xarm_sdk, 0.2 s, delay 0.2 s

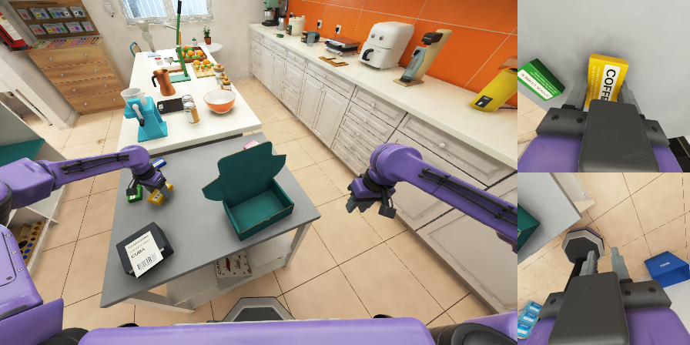R 400 -319 1009, 1 -1 -100, 0 -100 1, 29. L 557 404 889, 0 0 -100, -29 -96 0, 54. Base. Head -2 49. Camera 129 -2 1497, 66 -2 -75, -3 -100 0
right.set_servo_cartesian([400.0, -318.8, 1009.2, 179.6, -0.5, -0.1])
right.set_gripper_position(259)
left.set_servo_cartesian([556.6, 403.6, 888.7, -179.9, 0.1, -17.0])
left.set_gripper_position(488)
base.move(0.0, 0.0, 0.0)
head.move(-1.5, 48.8)

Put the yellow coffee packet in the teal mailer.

right.set_servo_cartesian([399.6, -319.0, 1009.3, 179.6, -0.5, -0.1])
left.set_servo_cartesian([556.3, 403.4, 925.1, -179.9, 0.1, -17.0])
left.set_gripper_position(454)
base.move(0.1, 0.0, 0.0)
